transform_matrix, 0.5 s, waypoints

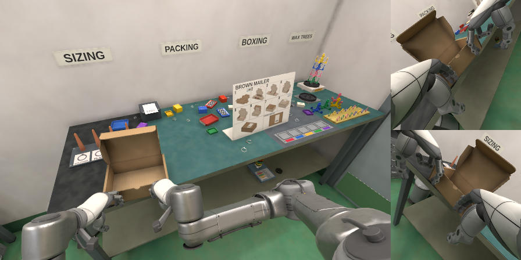R 503 -55 850, 16 4 -99, 95 27 17, 63, tips 12 11 134, 25 90 135, 7 90 135, -11 43 71. L 524 109 850, 14 -10 -98, -83 54 -17, 63, tips 12 -11 134, 26 -91 135, 7 -90 135, -11 -43 71. Base. Head -23 37. Camera 135 -31 1447, 74 -31 -60, -39 -92 0
right matrix: -0.270 0.949 0.163 0.503 0.963 0.266 0.043 -0.055 -0.003 0.168 -0.986 0.850; gripper: 0.063; thumb: 0.012 0.011 0.134; index: 0.025 0.090 0.135; middle: 0.007 0.090 0.135; ring: -0.011 0.043 0.071
left matrix: -0.545 -0.826 0.143 0.524 -0.839 0.536 -0.098 0.109 0.005 -0.174 -0.985 0.850; gripper: 0.063; thumb: 0.012 -0.011 0.134; index: 0.026 -0.091 0.135; middle: 0.007 -0.090 0.135; ring: -0.011 -0.043 0.071
base: 0.000 0.000 0.000
head: -0.395 0.645

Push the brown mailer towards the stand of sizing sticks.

right matrix: -0.353 0.923 0.155 0.571 0.936 0.348 0.061 -0.069 0.002 0.166 -0.986 0.850; thumb: 0.012 0.012 0.134; index: 0.025 0.091 0.135; middle: 0.007 0.091 0.135
left matrix: -0.469 -0.871 0.148 0.579 -0.883 0.463 -0.078 0.097 -0.001 -0.167 -0.986 0.849; thumb: 0.012 -0.012 0.134
